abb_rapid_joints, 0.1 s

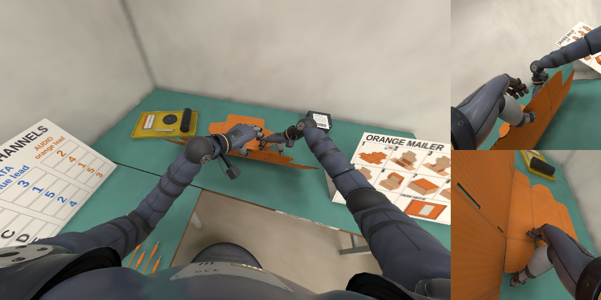R joints 44 28 -39 68 66 -72 -38, 600 -186 26, -13 -4 -99, 54 83 -11, 96, tips 15 -13 123, 21 104 125, 4 108 125, -12 107 122, -28 104 102. L joints 22 11 -36 126 25 -64 8, 467 -67 227, 32 -44 -84, -59 60 -54, 45, tips 14 -17 124, 21 -77 125, 4 -78 125, -12 -78 122, -28 -80 109. Torso joints 726. Base. Head 5 52. Camera 124 6 631, 62 5 -78, 8 -100 0
T_ROB_R: MoveAbsJ [43.5,27.6,-38.6,68.4,66.4,-72.2,-37.5], vmax, fine, tool0;
T_ROB_R: g_MoveTo 96.0;
T_ROB_R: Set_thumb [15.3,-12.6,122.8];
T_ROB_R: Set_index [20.9,103.6,124.9];
T_ROB_R: Set_middle [3.6,107.5,125.2];
T_ROB_R: Set_ring [-12.4,106.6,121.7];
T_ROB_R: Set_little [-28.3,104.4,102.2];
T_ROB_L: MoveAbsJ [22.3,10.9,-36.4,125.6,25.5,-64.3,8.0], vmax, fine, tool0;
T_ROB_L: g_MoveTo 45.1;
T_ROB_L: Set_thumb [14.0,-17.4,124.4];
T_ROB_L: Set_index [20.9,-77.3,125.4];
T_ROB_L: Set_middle [4.3,-77.6,124.9];
T_ROB_L: Set_ring [-12.3,-78.3,121.6];
T_ROB_L: Set_little [-27.7,-80.1,109.2];
Set_torso [726.3];
Set_base [0.0,0.0,0.0];
Set_head [4.6,51.7];

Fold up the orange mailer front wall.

T_ROB_R: MoveAbsJ [43.8,27.2,-39.4,67.6,66.0,-73.3,-37.4], vmax, fine, tool0;
T_ROB_R: Set_thumb [15.3,-12.7,123.3];
T_ROB_R: Set_index [21.4,105.7,124.2];
T_ROB_R: Set_middle [6.2,104.0,126.7];
T_ROB_R: Set_ring [-12.4,106.7,121.6];
T_ROB_R: Set_little [-28.3,104.5,102.4];
T_ROB_L: MoveAbsJ [26.0,12.4,-38.3,124.4,25.8,-64.4,11.5], vmax, fine, tool0;
T_ROB_L: g_MoveTo 47.8;
T_ROB_L: Set_thumb [13.5,-16.2,124.4];
T_ROB_L: Set_index [20.9,-79.3,125.4];
T_ROB_L: Set_middle [4.3,-79.5,124.9];
T_ROB_L: Set_ring [-12.2,-80.2,121.6];
T_ROB_L: Set_little [-27.7,-82.0,109.2];
Set_torso [725.4];
Set_base [-0.1,0.0,0.0];
